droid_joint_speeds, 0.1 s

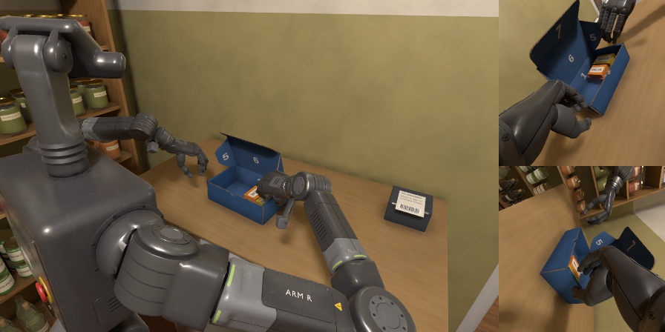R joints 62 53 -58 113 96 -46 -61, 474 -93 962, 49 29 -82, -16 96 24, 31, tips 15 25 124, 21 70 125, 4 72 125, -12 71 121, -28 73 109. L joints 72 70 -65 137 61 -58 38, 404 176 977, 16 -10 -98, -82 54 -19, 20, tips 15 -29 124, 21 -64 126, 4 -65 125, -13 -66 122, -28 -68 109. Torso joints 268. Base. Camera -101 -500 1469, 66 57 -49, 66 -75 1

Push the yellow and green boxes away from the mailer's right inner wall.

[-0.43, -0.17, 0.40, -0.61, 1.29, -0.42, -0.81, 0.72, 0.002, 0.056, -0.021, 0.000, -0.031, -0.013, 0.000, 0.000, 0.000, 0.000, 0.000, 0.000, 0.000, 0.000, 0.000, 0.00, 0.00, 0.00, 0.00, 0.00, 0.00, 0.00, 0.79, 0.000, 0.000, 0.000, 0.000, 0.000, 0.000, 0.000, 0.000, 0.000, 0.000, 0.000, 0.000, 0.000, 0.000, 0.000, 0.000, 0.000, 0.000, 0.00]
